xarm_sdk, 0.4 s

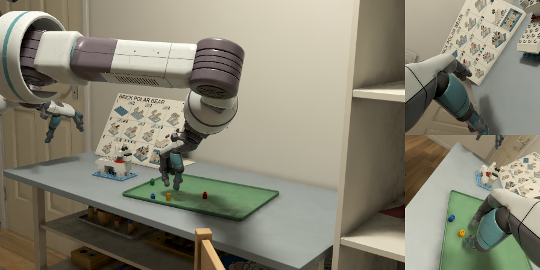R 481 -408 61, 0 1 -100, 50 86 1, 14, tips 21 34 153, 23 82 155, 9 55 93. L 679 148 142, 40 26 -88, -84 48 -24, 119, tips 22 14 152, 30 -130 154, 6 -130 154. Camera -1048 -1081 567, 92 34 -20, 35 -94 3
right.set_servo_cartesian([481.4, -408.3, 61.5, 179.7, -0.1, 149.8])
right.set_gripper_position(97)
right.move_thumb(20.9, 34.2, 153.3)
right.move_index(23.0, 81.7, 154.8)
right.move_middle(8.7, 54.5, 92.8)
left.set_servo_cartesian([679.4, 147.8, 142.0, -164.7, 24.7, -113.4])
left.set_gripper_position(850)
left.move_thumb(21.6, 13.5, 151.9)
left.move_index(29.9, -129.7, 153.6)
left.move_middle(5.8, -130.2, 154.5)

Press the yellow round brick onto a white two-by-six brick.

right.set_servo_cartesian([477.6, -405.2, 59.5, 179.8, 0.0, 149.9])
right.set_gripper_position(99)
right.move_thumb(21.0, 33.9, 153.3)
right.move_index(22.9, 81.9, 154.8)
right.move_middle(8.7, 54.5, 92.9)
left.set_servo_cartesian([679.5, 147.9, 141.8, -164.7, 24.6, -113.4])
